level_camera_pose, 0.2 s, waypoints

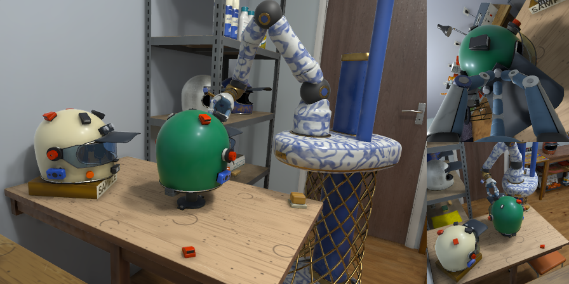R -3 148 1115, -45 48 -75, 23 88 42, 14, tips 0 -15 146, 13 7 147, -13 7 147. Base. Camera 429, 1 21 98, 100 -5 0
R499537529455548425523588542014t500500500i500500500m500500500 B500500500

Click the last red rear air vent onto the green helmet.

R492528529455548425523588542038t500489500i510506500m490506500
